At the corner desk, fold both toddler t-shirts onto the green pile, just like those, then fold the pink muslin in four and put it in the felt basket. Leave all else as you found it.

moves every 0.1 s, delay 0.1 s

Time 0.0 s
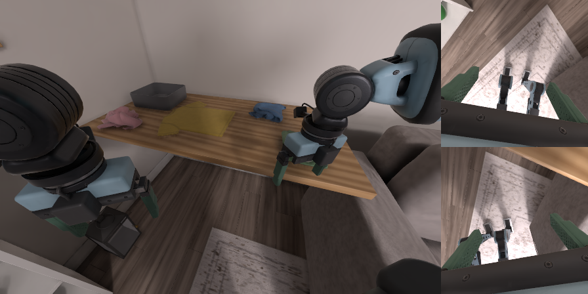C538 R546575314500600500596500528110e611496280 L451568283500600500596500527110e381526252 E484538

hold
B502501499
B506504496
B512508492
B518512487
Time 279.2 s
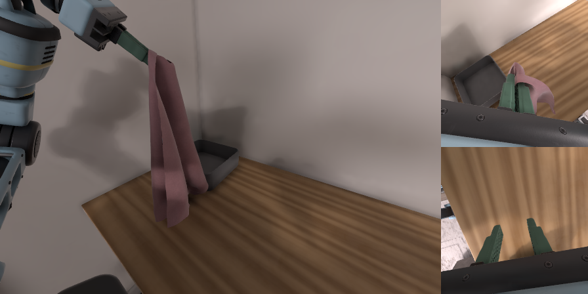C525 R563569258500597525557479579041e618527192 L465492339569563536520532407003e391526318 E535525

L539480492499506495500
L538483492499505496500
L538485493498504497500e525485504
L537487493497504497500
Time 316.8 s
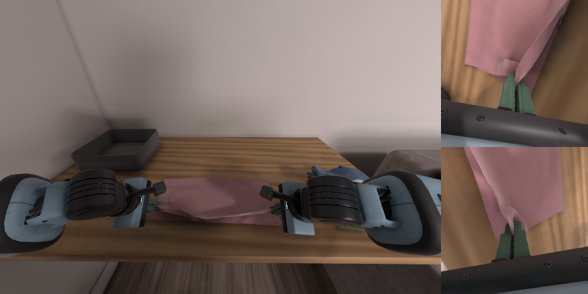C530 R537597325487584553506448585002e618551272 L446595328513584553507552415003e370557265 E500530

R500479514 L500480516
R500479515e496487504 L500479517
R500478518e496485504 L500477518
R500476520e494487505 L500476519
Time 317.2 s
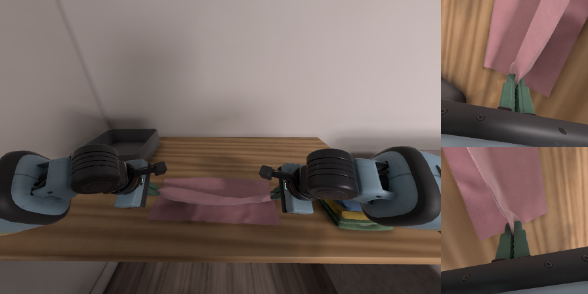C530 R537588331487584553506448585002e616546274 L446586335513584553507552415003e373554268 E500530

R500475522 L500476521
R500475523 L500476523
R500475524 L500475525
R500476524 L500476526
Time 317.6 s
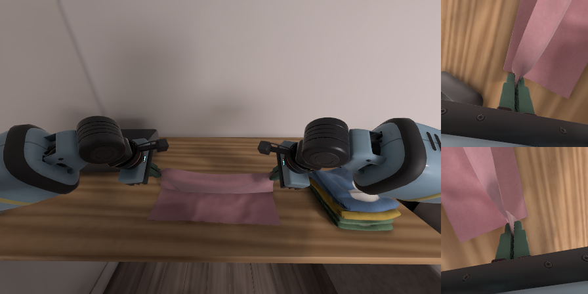C530 R537577341487584552506448585002e612541277 L446576345513584553507552415003e377550273 E500530

R501478524 L500478526
R501481524 L500481526
R501483525 L500483526501500501500e515488511
R501484525 L500485525
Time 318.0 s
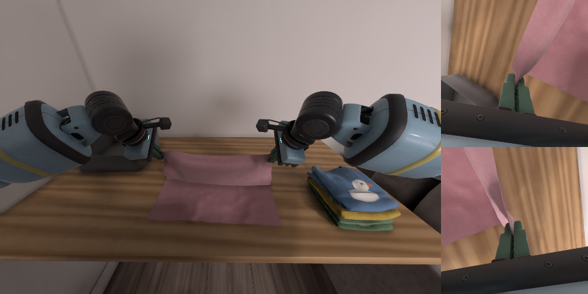C530 R537568352487584553506448585002e607538280 L446567356514584552507552415003e383545278 E500530

R500486525500500501500 L501486525
R500488525 L501487526
R501491525e486493507 L500491525
R501495524 L500494524
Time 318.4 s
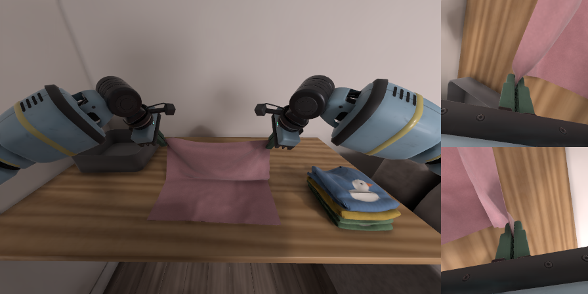C530 R537563363486584552506448585002e601535284 L447561367513584553506552415003e391541283 E500530

R501499523 L500499523
R501504523 L501504523
R501510522 L500510522
R500513519 L500512519
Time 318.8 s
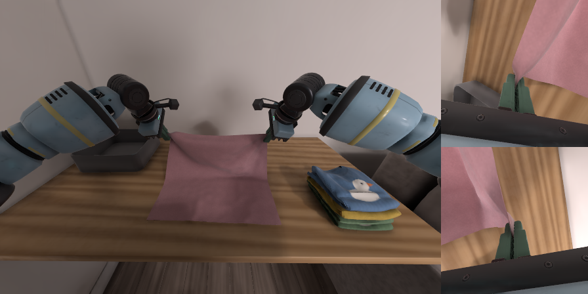C530 R537563373486584552506448585002e594534287 L447561377514584553506552415003e398540287 E500530

R500509512 L500509511
hold
hold
hold
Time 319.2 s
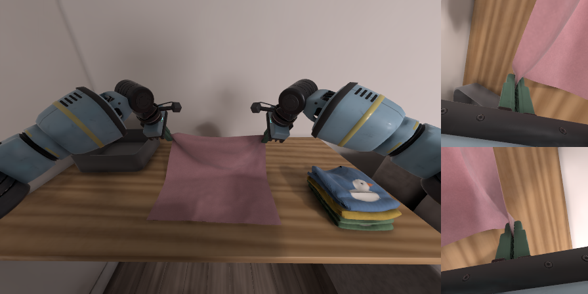C530 R537566377487584553506448585002e591536289 L447564381514584553506553415003e402541289 E500530

hold
hold
hold
hold
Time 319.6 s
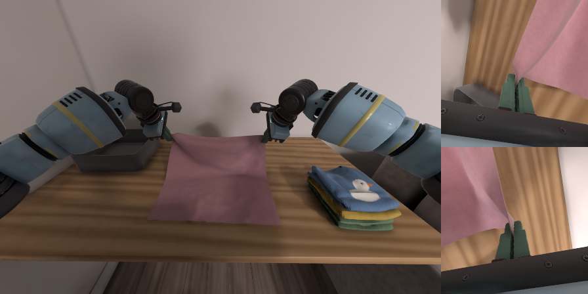C530 R538566377487584553506448585002e591536289 L447564381514584553507553415003e402541289 E500530

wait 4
R500500491 L500500492
R499500483 L499500483e484500493
R499499480 L499499479e482499492
R499500479 L500499480e484500492
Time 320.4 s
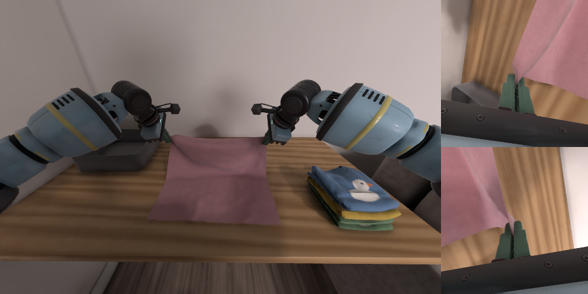C530 R537566372487584553506447585002e595536287 L447564375513584553507553415003e397542286 E500530

R500501480 L500501480499500500500
R500500480 L499501480
R499503480 L499503479
R500506479e512499493 L500506479
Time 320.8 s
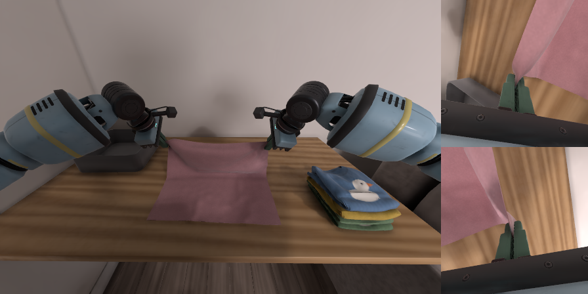C530 R537566364487584553506447585002e600537285 L446564368513584553507553415003e392542284 E500530

R500511479 L500511479
R500514479 L500515479
R500517480 L500517480
R499517481 L500516480
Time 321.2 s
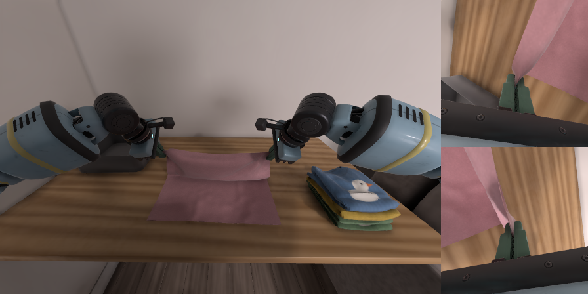C530 R537571355486584553506448585002e605538282 L446570358513584553507553415003e386545280 E500530

R499517481 L500516481
R500516482 L500516482
R500515483 L500516482
R499517483 L500517482
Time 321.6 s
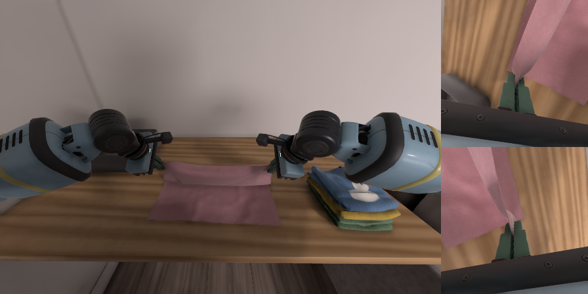C530 R537579346486584553506448585002e611543278 L446578349513584553507553415003e380550275 E500530

R499517483 L500517483e489504491
R500517483e508504494 L500517483
R501516484 L500516483
R500515484 L500516483
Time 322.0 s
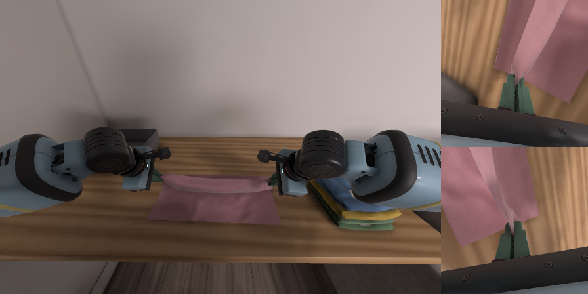C530 R537586338486584553507448585002e614545276 L446584342512584553507553415003e376552271 E500530

R500518483500500499500 L500517483
R500517483 L500517482499501499500
R500517483 L500516482
R500516484 L500516483
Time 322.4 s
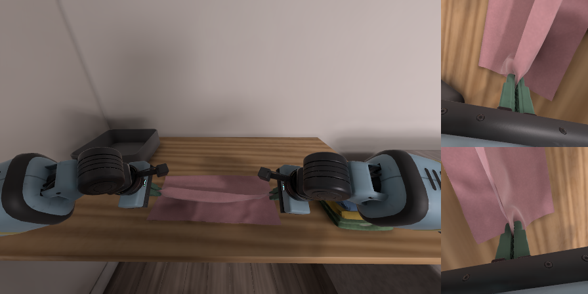C530 R537594330487584553506448585002e616548274 L446592334514584552507552415003e372555268 E500530

R500515485 L500515486
R500514487 L500515487
R500513489 L500513488
R500512490 L500511490
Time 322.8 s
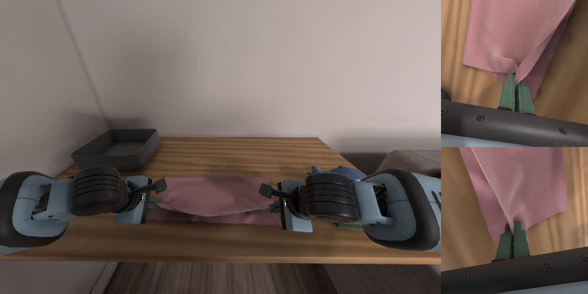C530 R537599325487584553506448585002e617551273 L446598329513584552507552415003e371557265 E500530

R500507494 L500506494
hold
R500500500
hold
hold
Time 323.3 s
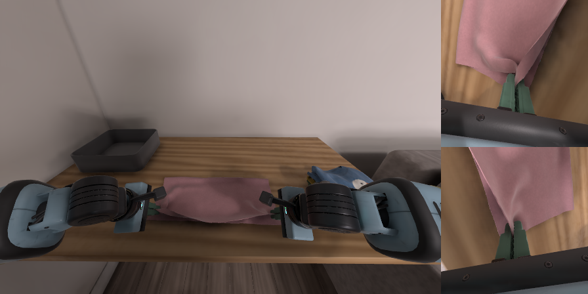C530 R537601323487584553506448585002e618553272 L446600327513584552507552415003e370559264 E500530

hold
R500499498500500500510 L500500499501500500510
R500499497500500500518 L499499497501500500517
R500499496 L498499496
R500499495 L497499496499500500500
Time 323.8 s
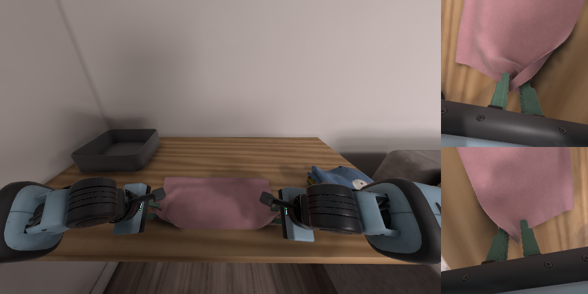C530 R537601322487584553506448585020e618553272 L446599326513584553507553415020e369559264 E500530

R500500493499500500500 L497500494
R500500491498499500500 L496500492498501501500
R501500489498499499500 L495500490498501501500
R502501488498499499500 L494500489498501500500
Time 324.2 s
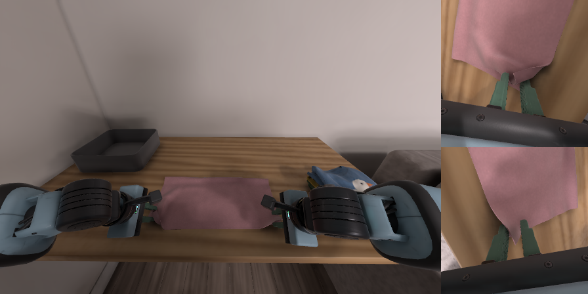C530 R537601318487585551505449586020e619552271 L444599323513585551505551414020e367558261 E500530

R502501487498499500500e504496496 L494501488498501500500
R502501488498499500500 L494501490497501501500
R502501491498499499500 L495500492
R502500495497500499505 L497500495498500500506
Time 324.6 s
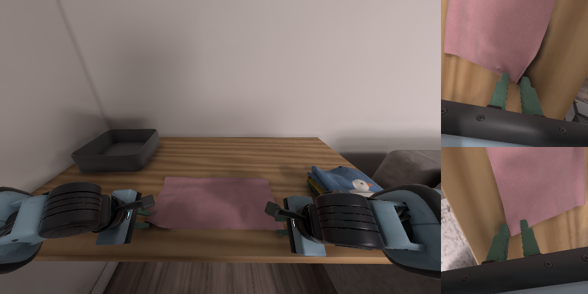C530 R538601313486587548503452588020e620551269 L442600318513587548504548412020e365557258 E500530

R502497498496503501500 L499498497496497499500
R501494500495506502510 L499494500495494498506
R501489502494507502500 L500488501494493498500
R501483504494508503506 L500484501494492498506
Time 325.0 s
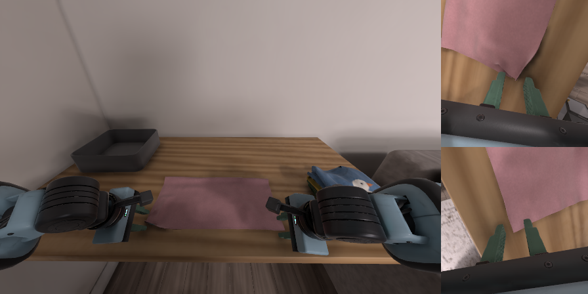C530 R538600313488589544509457590031e620550270 L441598317512589544510543410031e365557259 E500530

R501479506494508503500 L500478502495492498500e504488508
R501475507495508502505 L500475503494492498505e505486509
R501473509495508502500 L500473505494492497500
R501473510495507502500 L501474505495492498500
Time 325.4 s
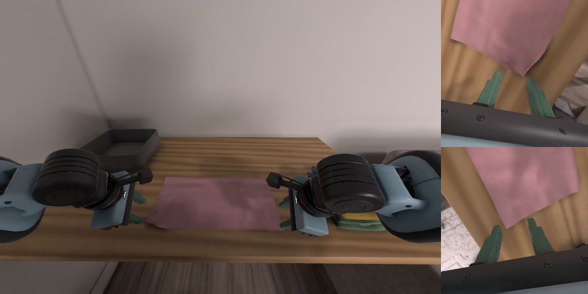C530 R539590316489592538522465591042e618546272 L441588318511592537522534409042e368552263 E500530

R500483507496504502500 L500483503497495499500
R500494502
hold
hold
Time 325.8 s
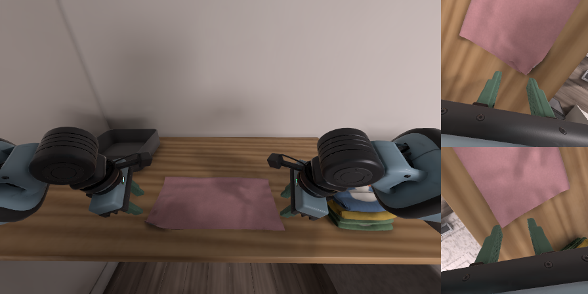C530 R539584318489594534527470591042e617543273 L441582319510593534528530409042e370549265 E500530

hold
hold
hold
R500501500
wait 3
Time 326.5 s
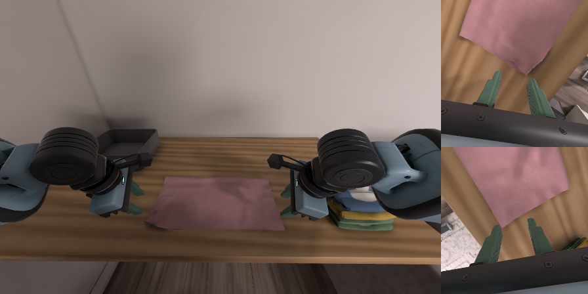C530 R539584318489593534527470591042e617543273 L441582319510593534528530409042e370549265 E500530

hold
R499500499 B502499500
R498500497 B503498500
R498500496 B504498500
R497500495 B505497500
R495500494 B506496500
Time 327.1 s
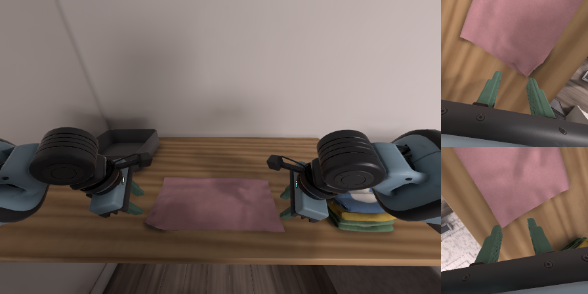C530 R538584317489593534527470591042e617543274 L441582319510593534528530409042e370549265 E500530

R495500493 B508495500
R495500491 B509495500
R494500491 B510494500
R493500490e498495502 L500500500 B510493500
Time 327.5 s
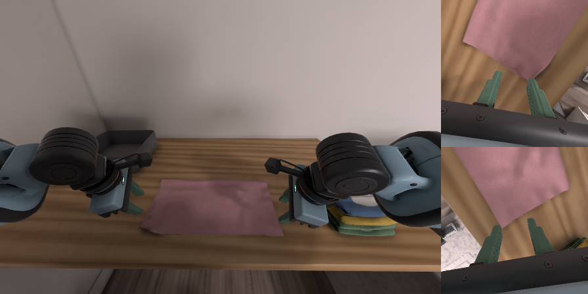C530 R536584314489593534527470591042e616543274 L441582319510593534528530409042e370549265 E500530

R493500489 B511493500
R493500487 B512492500
R492501487 B513492500
R492501487 B514492500
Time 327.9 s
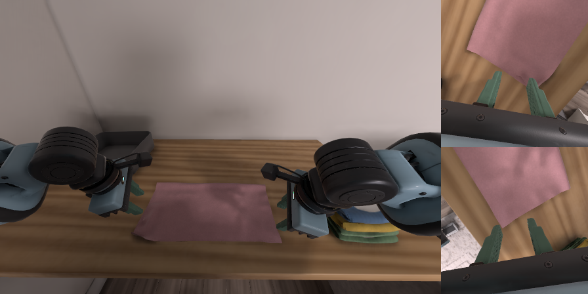C530 R533584308489593534527470591042e614541276 L441582319510593534528530409042e370549266 E500530

R491500487 B514492500
R490500487 B514491500
R491500486 B514491500
R492500486 B514491500
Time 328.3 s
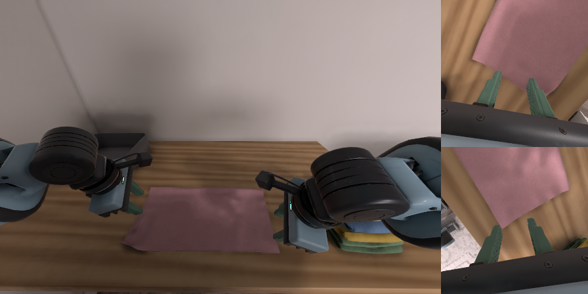C530 R529584302489593534527470591042e612541279 L441582319510593534528530409042e370549266 E500530

R491500486 B514491500
R490500486 B513492500
R491500486 B513492500
R492500487 B513492500
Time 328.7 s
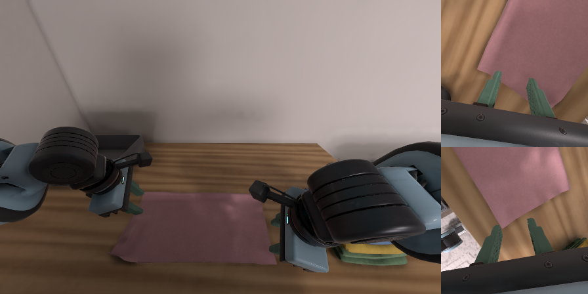C530 R525584296489593534527470591042e608540281 L441582319510593534528530409042e370549266 E500530

R493500488 B513492500
R493500489 B512493500
R493500489 B510493500
R493500490 B509494500
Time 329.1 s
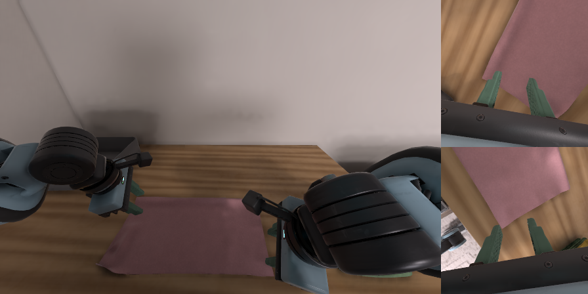C530 R522584291489593534527470591042e604539282 L441582319510593534528530409042e370549265 E500530

R495500491 B509495500
R495500492 B508495500
R495501494 B507496500
R497500495 B505497500
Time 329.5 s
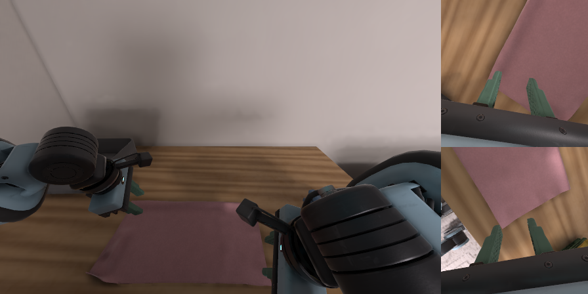C530 R520584287489593534527470591042e601539284 L441582319510593534528530409042e370549265 E500530

R498500496 B504497500
R498500497
R499500498 B501499500
hold
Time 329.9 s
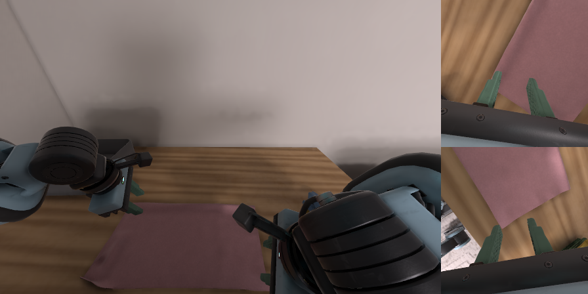C530 R519584286489594534527470591042e599538285 L441582319510593534528530409042e370549265 E500530

hold
hold
R500501501499506502500 L515500503497494499500
R501501501498512503500 L529500507494487499500
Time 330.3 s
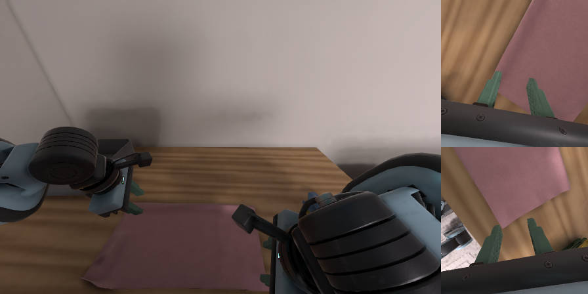C530 R519584285489594534527470591042e599538285 L441582319510593534528530409042e370549265 E500530

R502502502498515504500 L536500509493485499500
R501502502498515504500 L535499508493485498500
R501502501498515504500 L534499506494485498500
R501502501498515504500 L534500506494485498500e535495523
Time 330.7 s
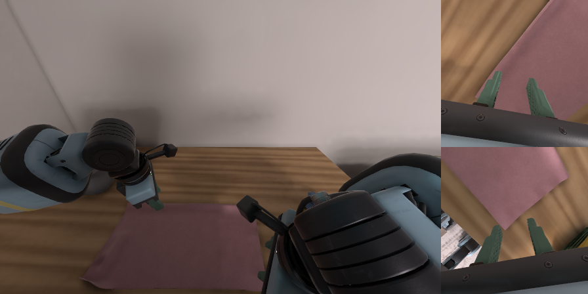C530 R519585286491594533547475585042e599539286 L455582322506596526547521414042e383549278 E500530

R501502501499514504500 L534501506493485498500e534495520
R501503501499514503500 L533500506493485498500
R501504501498514503500 L532500505493485498500
R501504501498515504500 L532500504494485498500
